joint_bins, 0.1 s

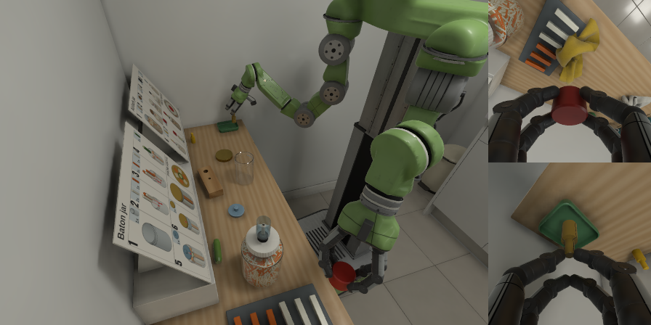R joints 50 -9 31 105 142 119 50, 382 -550 119, 34 -37 -87, 76 65 2, 7, tips 18 -11 147, 18 12 146, -18 6 145, -18 -6 145. L joints 28 5 79 54 118 150 28, 540 445 318, 37 20 -91, -48 88 0, 23, tips 19 19 146, 18 -20 146, -18 -21 146, -18 21 146. Torso joints 758. Base. Camera 798 581 796, -30 -69 -66, -91 41 -1

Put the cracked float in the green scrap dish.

128 132 125 123 131 123 131 0 128 128 128 128 128 128 128 128 128 128 128 128 128 128 128 128 128 128 128 15 128 128 128 128 128 128 128 128 128 128 128 128 128 128 128 128
